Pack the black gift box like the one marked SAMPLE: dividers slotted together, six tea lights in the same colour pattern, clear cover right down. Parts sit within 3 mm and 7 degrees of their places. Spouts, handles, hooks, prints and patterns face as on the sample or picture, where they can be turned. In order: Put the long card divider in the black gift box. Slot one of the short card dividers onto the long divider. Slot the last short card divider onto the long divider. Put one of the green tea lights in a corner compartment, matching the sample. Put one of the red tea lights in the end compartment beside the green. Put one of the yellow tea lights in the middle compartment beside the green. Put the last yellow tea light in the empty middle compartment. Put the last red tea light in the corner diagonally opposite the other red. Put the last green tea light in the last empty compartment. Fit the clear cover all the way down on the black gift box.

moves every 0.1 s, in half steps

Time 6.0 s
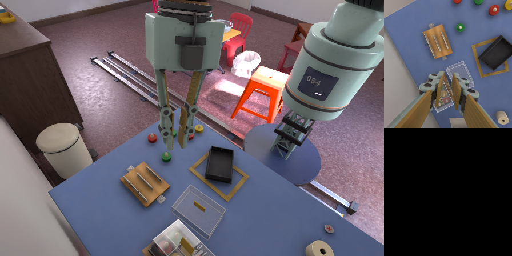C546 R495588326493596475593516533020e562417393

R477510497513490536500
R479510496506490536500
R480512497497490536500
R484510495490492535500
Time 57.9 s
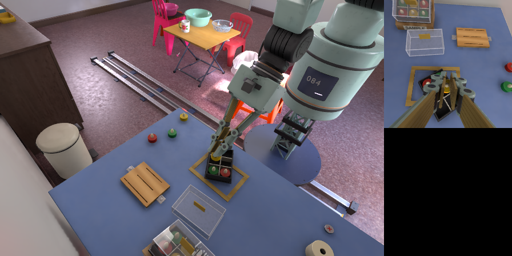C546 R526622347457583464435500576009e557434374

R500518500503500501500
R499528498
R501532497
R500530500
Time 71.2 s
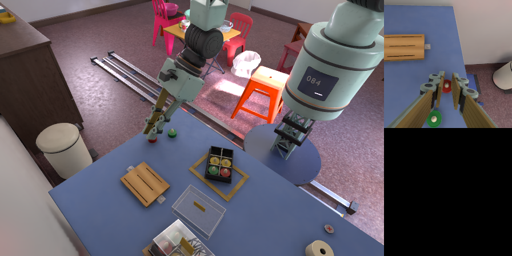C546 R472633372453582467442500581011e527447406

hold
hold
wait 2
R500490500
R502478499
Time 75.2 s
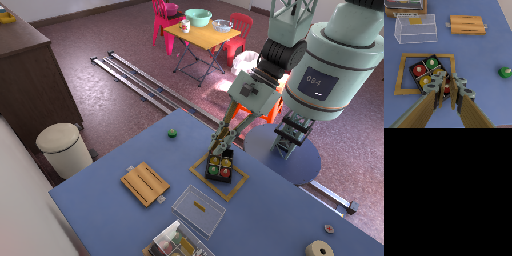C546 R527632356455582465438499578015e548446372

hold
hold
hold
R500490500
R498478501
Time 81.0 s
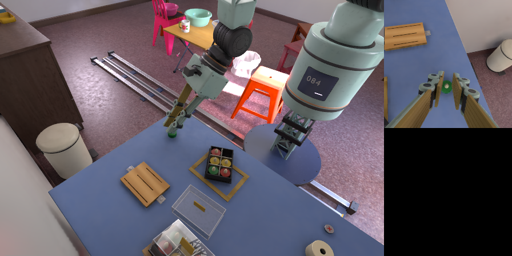C546 R489632379450583476457500590022e533443399

R500512500
hold
hold
hold
R500500500499498498487
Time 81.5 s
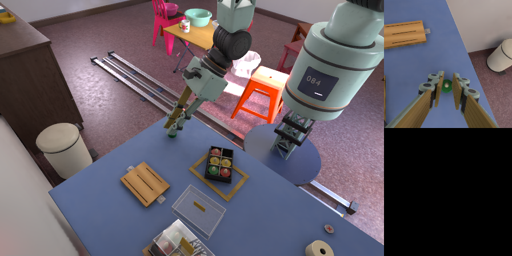C546 R489633379450583476457500590022e532445399

hold
R500500500500500500500
hold
hold
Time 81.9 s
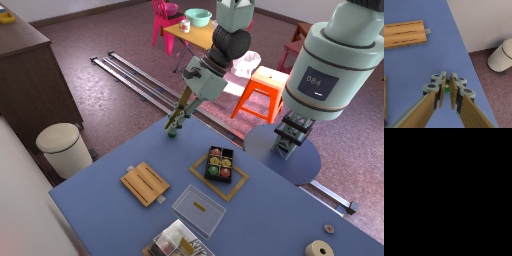C546 R489633378450583476456500590009e532445399

hold
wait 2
R500490500
R502478499
R510462494
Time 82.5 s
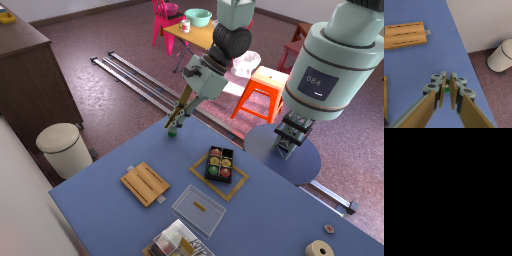C546 R489631378450583476456500590009e533443400

R524454486
R550454474502502499500
R572462464502504499500
R585474455502506499500
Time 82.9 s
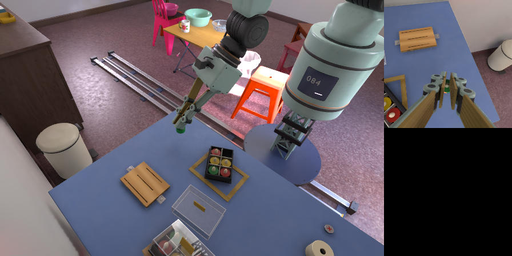C546 R499622373450583476457500590009e544433395

R591484454502506499500
R594494452502506499500
R591496454
R588500456499504498500
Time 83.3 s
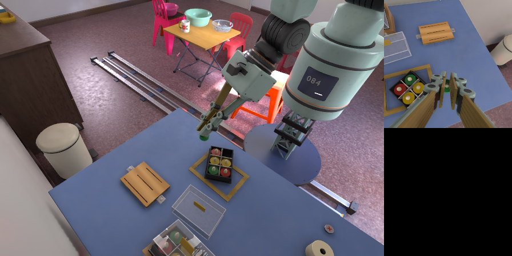C546 R519619363449583479461499592009e558430377

R582502459499504498500
R566506466501504497500
R548508475
R532512484
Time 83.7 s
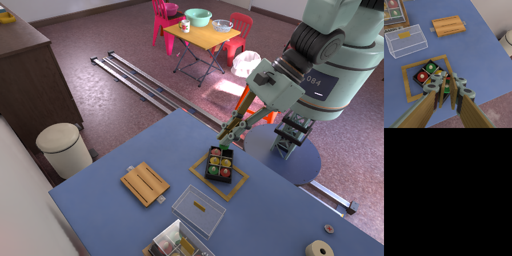C546 R534620356449584481464499593009e569432364

R519512489
R509510495
R502506499
R500504500
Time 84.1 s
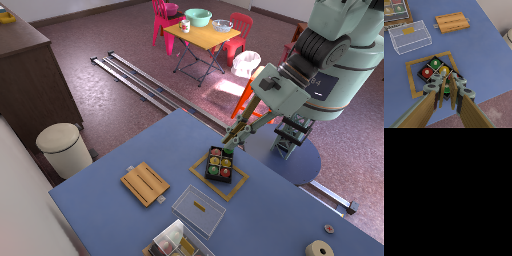C546 R536622354449584481464500593009e571434361

hold
hold
hold
R500508500
R498520501500502500500
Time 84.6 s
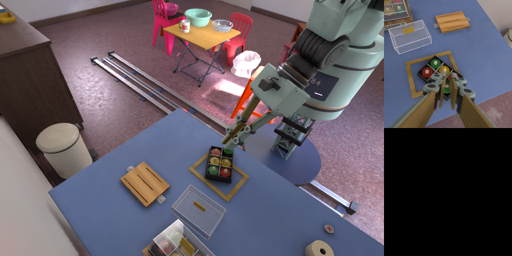C546 R536623355449584481464500593009e570434360

R498528501
R500530500
R500530500
R500524500
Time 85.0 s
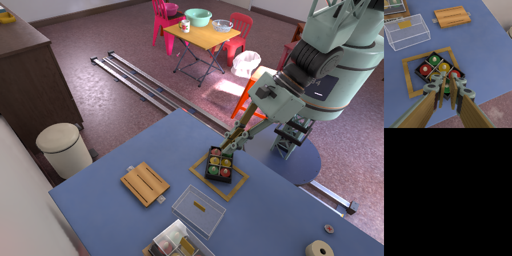C546 R536629355449584481465500594009e567441356

R500514500
R500508500
hold
hold
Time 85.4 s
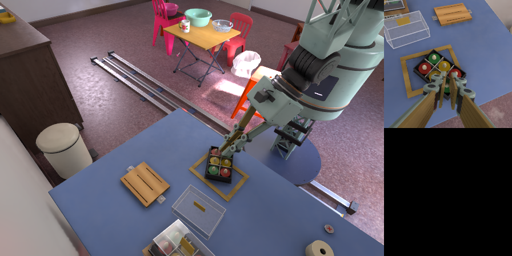C546 R536631355449584481465500594009e565444355

hold
R500500500500500500505
hold
hold
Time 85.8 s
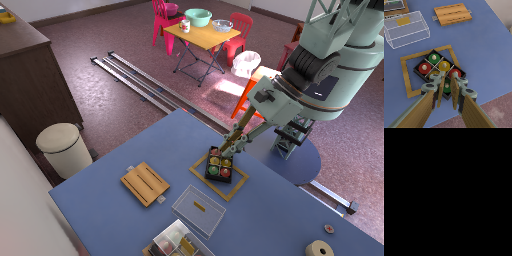C546 R536631355449584481465500594015e565444355

hold
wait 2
R500490500
R500480500
R499474494500494500500
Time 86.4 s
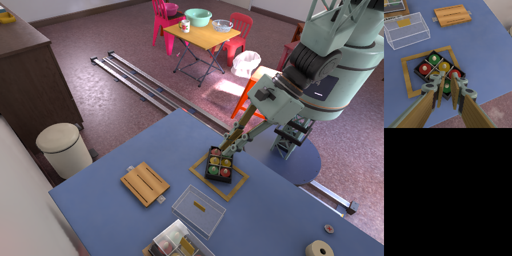C546 R536629355449584481465500594015e566442356

R493474488500486500500
R490478483500476500500
R486480476500468500500
R486486471499464498500
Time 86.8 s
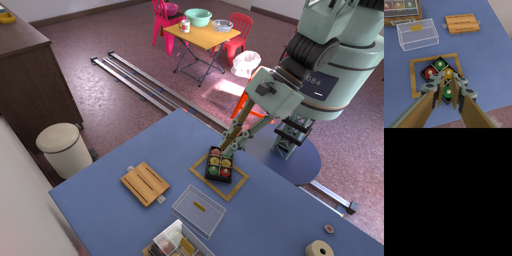C546 R534624351452584474450499587015e565436363

R484488472497462499509
R484490472497462499500
R485492469497462499500
R485492469496462497500
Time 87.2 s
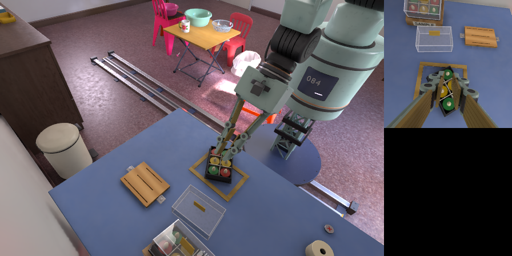C546 R531622344461584462429498570024e559433372

R487492473498462497500
R484492472499462498500
R484494472497462499500
R484496472496462497500
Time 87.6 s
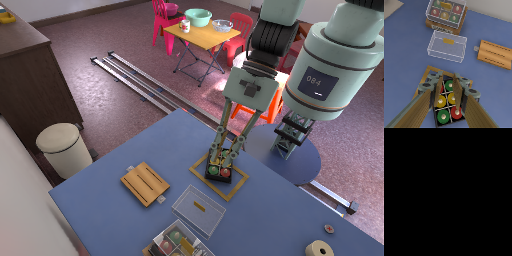C546 R528621338473584453412499548024e554431381

R486494471496462497500
R486496471499462498500
R485496474499462498500
R485496474497462499500
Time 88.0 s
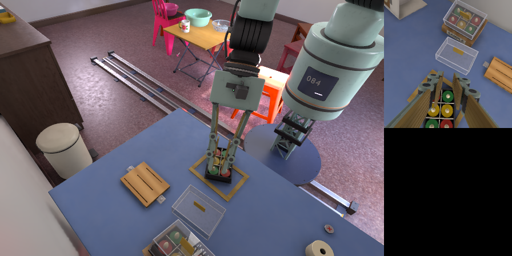C546 R525620332488584448402499522024e550431386

R484496472497462499500
R486496471499462498500
R487498473499464498500
R487498473497464499500
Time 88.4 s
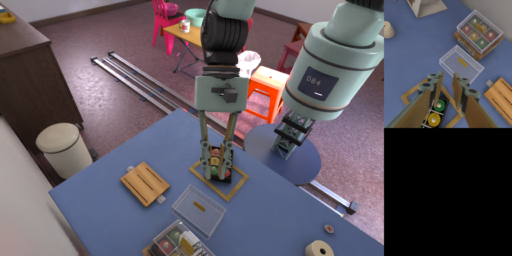C546 R522619326504584446400500494024e546434389

R486498471498464501500
R484496472498462501500
R487496473497462499500
R487498473499464498500
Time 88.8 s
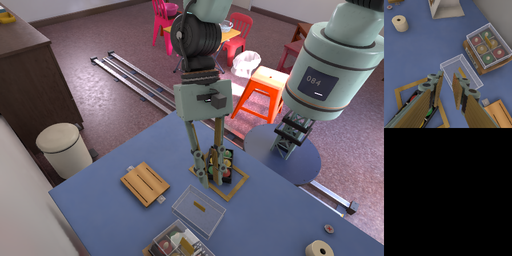C546 R518618320519584449406500466024e543439388

R486498471498464501500
R486500471498464501500
R485502474498464501500
R484500472498466501500
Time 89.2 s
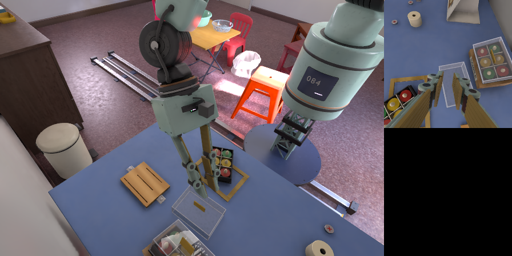C546 R515618314532584456419500441024e540446383

R485502474498466501500
R488506475500468500500
R490508478500472500500
R493508483498480501500
